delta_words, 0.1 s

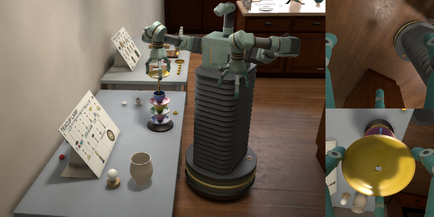R -38 628 1613, 0 100 0, 93 0 -38, 114, tips 0 -68 148, 55 31 147, -56 32 147. L 336 633 1404, 0 100 0, -82 0 57, 142, tips 0 82 147, 71 -41 147, -71 -41 147. Base. Camera 1704, -1 47 89, 100 3 0

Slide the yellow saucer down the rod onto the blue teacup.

R down 12 tipaway 0 close 15t500506501i488496501m512494501 L right 0 tipaway 0 B500500500
